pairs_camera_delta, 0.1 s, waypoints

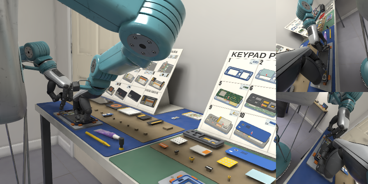R -190 101 727, -10 98 19, -61 -21 76, 1, tips 17 34 106, 18 57 108, 7 44 69. L -278 53 792, -3 98 19, -96 -8 26, 0, tips 21 -44 80, 17 -48 124, 6 -44 75. Base. Camera 252, 4 -98 -19

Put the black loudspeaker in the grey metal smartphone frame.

R: position x=+0 y=+0 z=+0 rotation rx=+0.1 ry=-0.1 rz=-0.2 grip=-1 index index_x=+0 index_y=-2 index_z=-1 middle middle_x=+0 middle_y=+0 middle_z=+1 | L: position x=+0 y=+1 z=-1 rotation rx=+0.1 ry=+0.1 rz=+0.5 thumb thumb_x=+1 thumb_y=+0 thumb_z=+1 index index_x=+0 index_y=+0 index_z=+0 middle middle_x=+0 middle_y=+0 middle_z=+0 | base forward=+0 left=+0 turn_left=+0.0
